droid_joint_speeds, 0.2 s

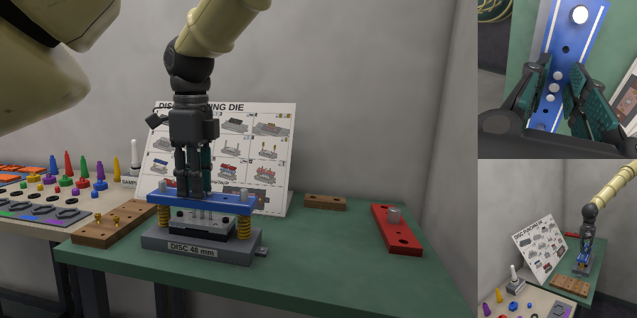R joints 156 45 19 129 -62 -58 -30, 556 -296 924, 0 0 -100, 98 -21 0, 26. Torso joints 523. Base. Camera 21 -428 1114, 97 8 -24, 8 -100 0

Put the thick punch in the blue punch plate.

[0.15, 0.00, 0.04, -0.04, 0.16, -0.15, -0.09, 0.77, 0.000, 0.000, 0.000, 0.00]
